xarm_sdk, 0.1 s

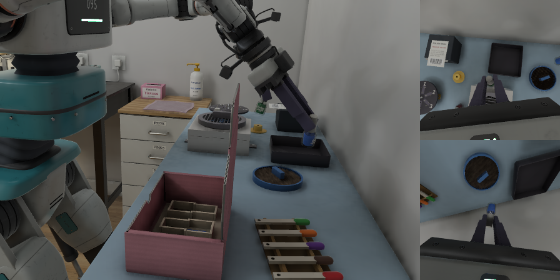R 623 20 148, 66 0 -75, 28 92 25, 20. L 531 263 156, 36 10 -93, 26 -96 0, 20. Base. Camera 495 -765 344, -11 95 -31, 99 13 5
right.set_servo_cartesian([622.7, 19.7, 148.2, 161.3, 37.5, 151.3])
right.set_gripper_position(130)
left.set_servo_cartesian([530.6, 262.7, 155.6, 180.0, -21.7, 15.3])
left.set_gripper_position(130)
base.move(0.0, 0.0, 0.0)

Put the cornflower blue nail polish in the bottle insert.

right.set_servo_cartesian([579.4, 7.8, 156.6, 153.8, 29.0, 134.1])
right.set_gripper_position(106)
left.set_servo_cartesian([525.8, 207.8, 167.2, 179.7, -12.1, 15.3])
left.set_gripper_position(105)
